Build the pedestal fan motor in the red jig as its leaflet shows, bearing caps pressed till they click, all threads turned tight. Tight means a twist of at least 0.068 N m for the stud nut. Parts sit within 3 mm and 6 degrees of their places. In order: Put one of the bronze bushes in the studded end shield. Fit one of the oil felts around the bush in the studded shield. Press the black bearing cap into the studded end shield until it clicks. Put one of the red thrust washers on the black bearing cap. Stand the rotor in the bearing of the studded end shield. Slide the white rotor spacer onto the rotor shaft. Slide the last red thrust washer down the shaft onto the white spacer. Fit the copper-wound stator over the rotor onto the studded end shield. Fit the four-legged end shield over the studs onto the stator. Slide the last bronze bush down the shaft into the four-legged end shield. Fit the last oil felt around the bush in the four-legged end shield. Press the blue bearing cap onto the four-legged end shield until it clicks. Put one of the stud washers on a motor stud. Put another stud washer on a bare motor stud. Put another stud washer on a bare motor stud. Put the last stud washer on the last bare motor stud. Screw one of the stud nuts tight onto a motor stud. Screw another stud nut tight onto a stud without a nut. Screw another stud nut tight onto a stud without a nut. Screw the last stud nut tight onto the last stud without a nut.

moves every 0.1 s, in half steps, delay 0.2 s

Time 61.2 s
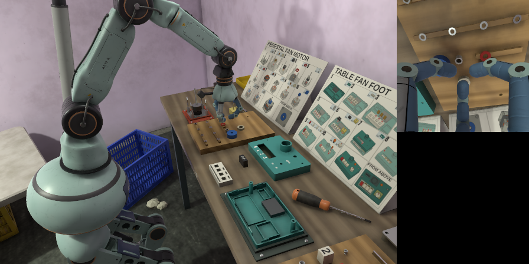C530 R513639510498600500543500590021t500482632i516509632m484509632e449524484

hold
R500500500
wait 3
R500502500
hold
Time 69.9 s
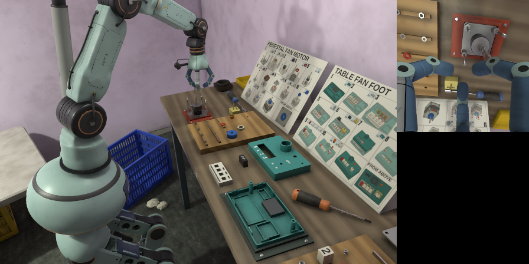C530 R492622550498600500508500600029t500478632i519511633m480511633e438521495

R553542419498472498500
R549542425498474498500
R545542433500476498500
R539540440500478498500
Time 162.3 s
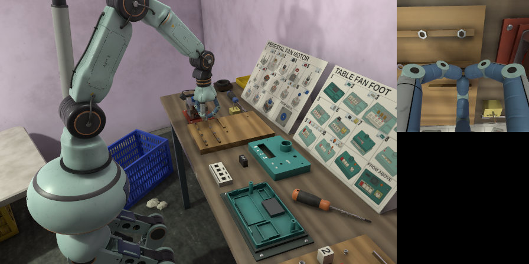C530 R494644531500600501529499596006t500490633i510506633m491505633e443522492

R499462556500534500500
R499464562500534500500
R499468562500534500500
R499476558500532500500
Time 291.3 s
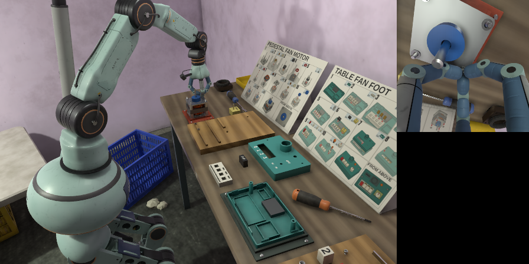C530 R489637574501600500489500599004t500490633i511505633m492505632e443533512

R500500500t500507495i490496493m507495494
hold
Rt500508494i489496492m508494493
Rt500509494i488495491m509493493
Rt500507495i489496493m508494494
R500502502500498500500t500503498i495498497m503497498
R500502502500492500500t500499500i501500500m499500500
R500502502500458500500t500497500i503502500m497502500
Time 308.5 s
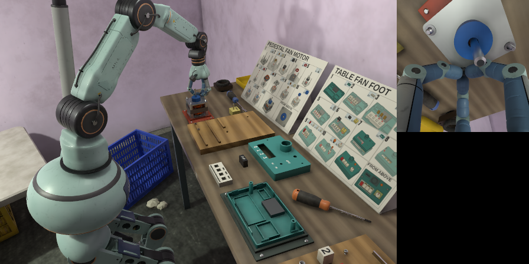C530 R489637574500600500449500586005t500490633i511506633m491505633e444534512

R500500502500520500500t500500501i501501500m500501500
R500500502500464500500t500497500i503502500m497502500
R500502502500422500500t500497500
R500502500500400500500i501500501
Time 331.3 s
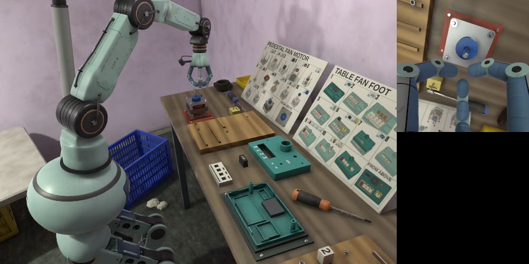C530 R488621561493599487494513599017t500483633i514508633m486508633e441528506

R492514394508488496500
R490522394508488496500
R489532398508488496500
R491538404506488498500
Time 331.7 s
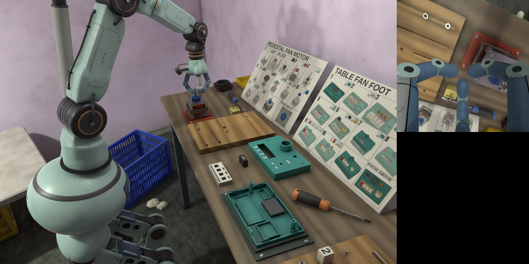C530 R486623540496600493486507599016t500484633i514508632m486508633e436519493

R493544416506490498500
R493548428506492496500
R495540454504494498500
R498530478502494498500
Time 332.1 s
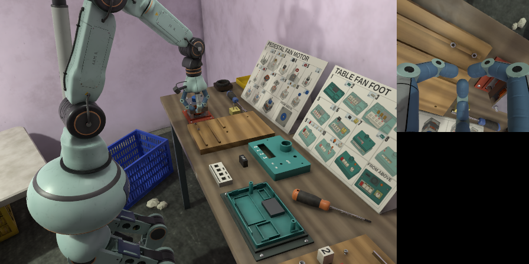C530 R484634519499600499477500597016t500484633i514508632m486508633e431514482

R500518492
hold
R500500500
hold
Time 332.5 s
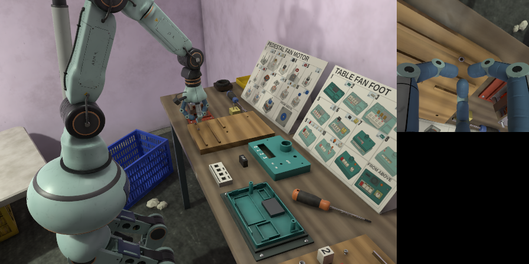C530 R484638516500600500475500597016t500484633i514508632m486508633e432514482

R500502500
R500516500
R502532500
R504542500
R502546500
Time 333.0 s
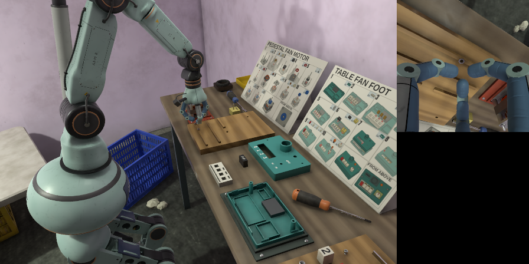C530 R484640515500600500475500597016t500484633i514508632m486508633e433515482

R500538500
R500522500
R500508500
R500502498
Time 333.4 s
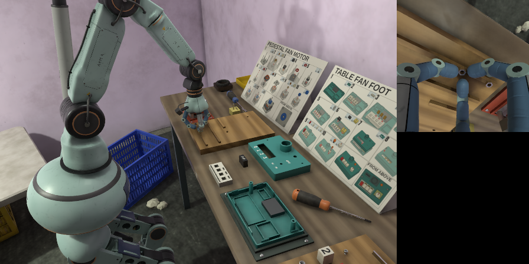C530 R485649516500600500475500597016t500484633i514508632m486508633e439518486

hold
R500500500t500505500i496498500m505498500
hold
Rt500505500i496498500
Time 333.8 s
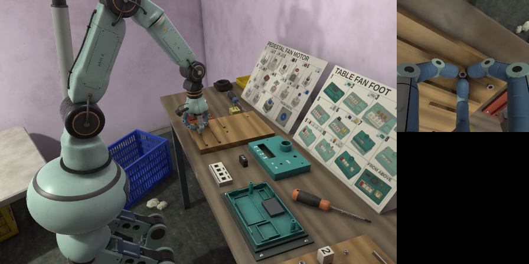C530 R485649515500600500475500597015t500485633i514507632m486508633e439519486

Rt500505500i496498500m505497500
Rt500505500i496498500
Rt500500499i499500499m501499499
Rt500502498i496498497m503498497
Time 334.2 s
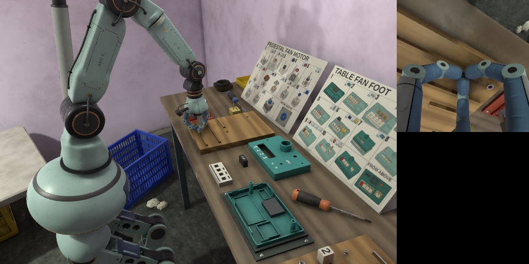C530 R485649515500600500475500597005t500490633i510506633m491506634e439519486

Rt500503497i495497496m505497495
Rt500503498i496498497
Rm504498497
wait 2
R500494500
R500484500
R500470502
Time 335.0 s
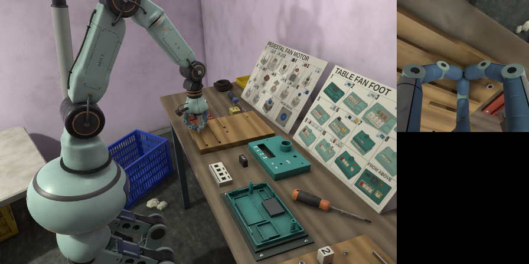C530 R485649515500600500475500597005t500490632i510506632m491505632e439518486

R500460506t500503498i495497497m505497497
R496456524500498500500
R489454548500496500500
R485454566500494500500
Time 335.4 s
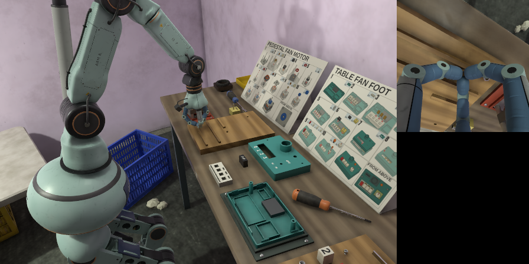C530 R485643516500600500475500597005t500490632i510506632m491505632e436516484

R483454580500494502500
R483456584500496502500
R483460586500496500500
R481462588502494500500
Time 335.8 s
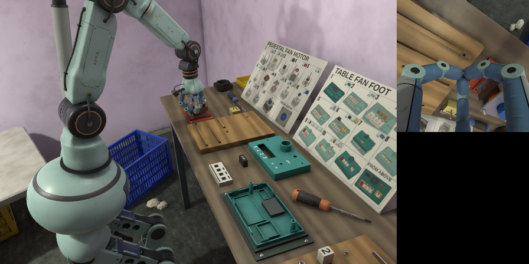C530 R482633530500600500471500596004t500490632i510505632m491505633e432515485

R479466592502494500500
R479474594500494500500
R481484592500494502500
R483500582502494502500
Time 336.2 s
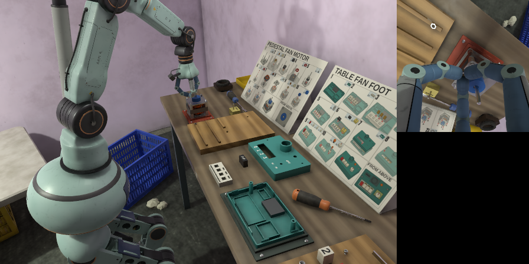C530 R477624549501600500467500595004t500490632i510505632m491505633e431516491

R485516566502496500500
R491524542502498500500
R496526518502498500500
R498516504
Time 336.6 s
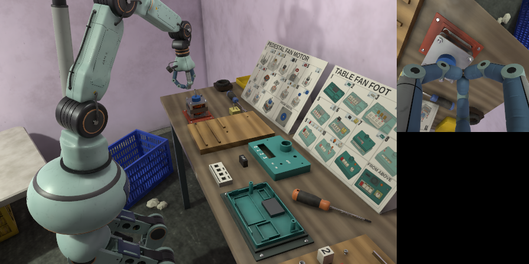C530 R473624567500600500464500593004t500490632i510505632m491505633e433521502

hold
R500500500
hold
R502502500
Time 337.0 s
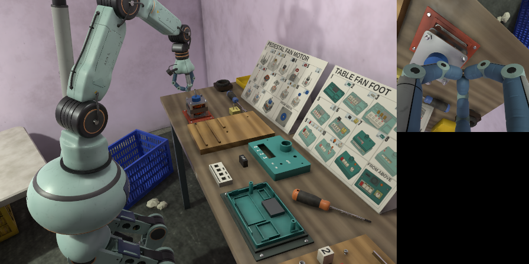C530 R473627569500600500463500593004t500490632i510505632m491505633e434523504

R502514500500498500500
R502526500500496500500
R502530500
R500526500
R500516500
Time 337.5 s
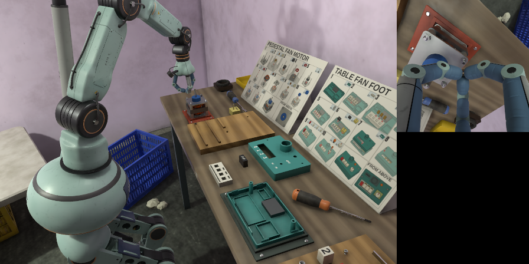C530 R473631569500600500461500592004t500490632i510505632m491505633e435524506

hold
R500500498
Ri496496496m505498496
hold
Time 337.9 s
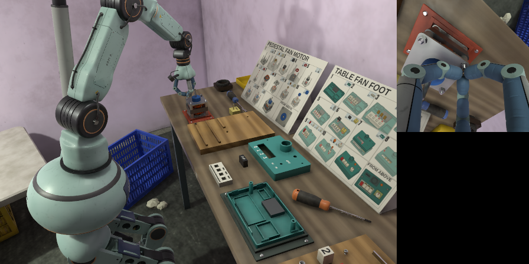C530 R473634569500600500461500592004t500490632i510505632m491505633e435525506

R500502500
hold
R500506500
R500508500
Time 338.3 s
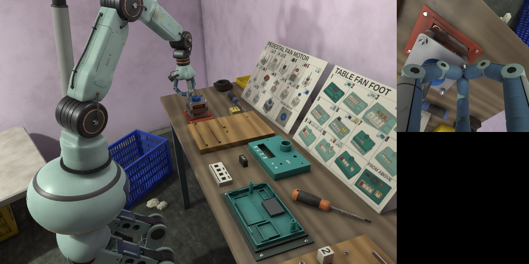C530 R473634569500600500461500592004t500490633i510505632m491505632e436525506

R500506500
R500506500
R500510500
R500510500
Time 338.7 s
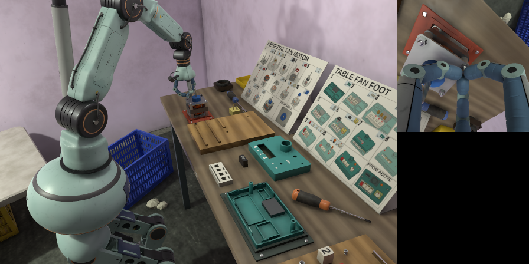C530 R473635569500600501461500592005t500490632i510505632m491505632e436525507

R500498500
hold
hold
hold
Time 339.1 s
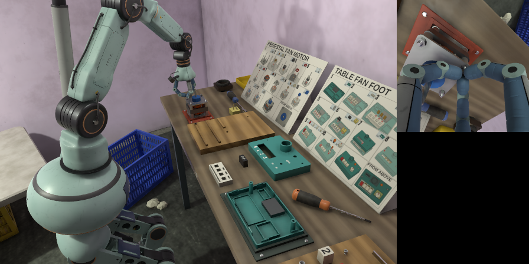C530 R473635569500600500461500592005t500490632i510505631m492505632e436525507

hold
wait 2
R500500502
R500502502t500504497i495498498
R500504500
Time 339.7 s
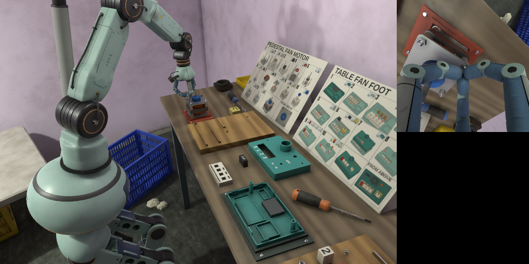C530 R473635569500600500461500592005t500490633i510504631m492505632e436525507

R500506500
R500508500
R500508500
R500500500
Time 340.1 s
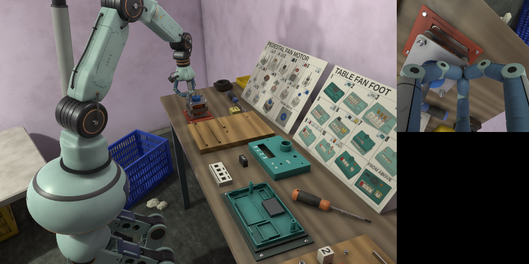C530 R473635569500600501461500592005t500490632i510505632m492505632e436525507

hold
hold
hold
hold
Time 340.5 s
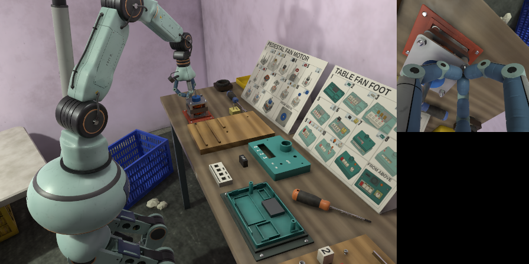C530 R473635569500600500461500592005t500490632i510505632m492505632e436525507

hold
R502502502
hold
R500504502
hold
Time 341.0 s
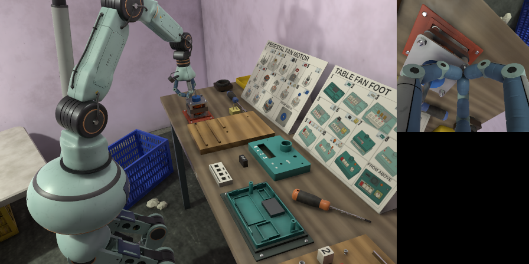C530 R473635569500600500461500592005t500490632i510505632m492505632e436525507

hold
R498504502
R498504500
hold
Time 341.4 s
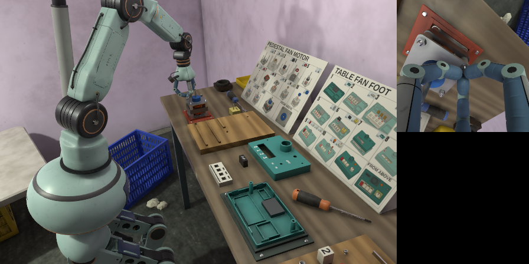C530 R473635569500600500461500592005t500490632i510505632m492505632e436525507

R502500500
hold
R502500500
R504500500
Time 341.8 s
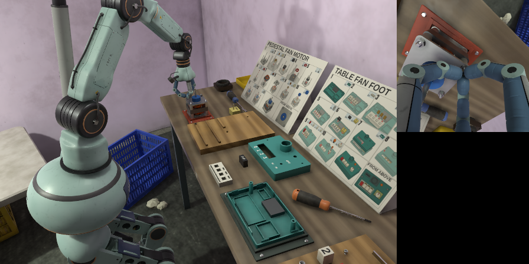C530 R473636569500600500461500592005t500490632i510505632m492505632e436525507

Rt500503498i494497496m504497497
R502500502
hold
hold
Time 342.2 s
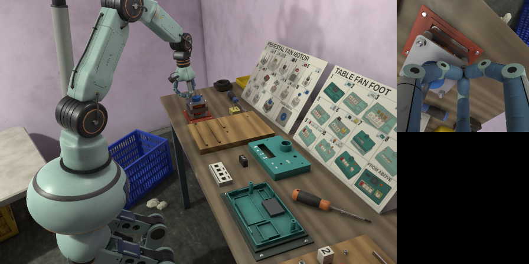C530 R473636569500600500461500592005t500490632i511505633m492506632e436525507

hold
R500502500
hold
R502504500
R502504500i493497495m503497498
R502504502
hold
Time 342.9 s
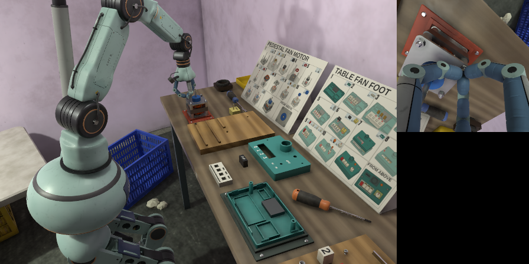C530 R473636569500600500461500592005t500490632i511505633m492505632e436525507

hold
R500502502500502500500t500505497i490495493m505496497
R500502502500512500500t500507496i488494491m507495495
R500502502500548500500i488494490
R500502502500584500500t500507495
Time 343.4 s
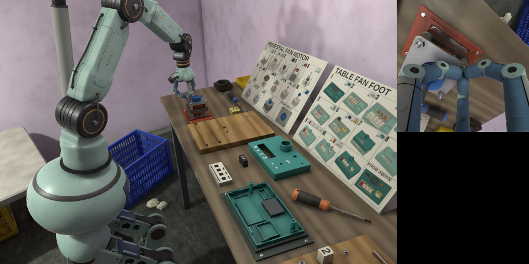C530 R473636569500600501463500593005t500490632i511505633m492505632e436526507

R500502502500600500500
R500502502500596500500t500506496i490496493m506497496
R500502502500558500500t500502499i497499498m502499499
R500502504500510500500t500499500i501501500m499501500
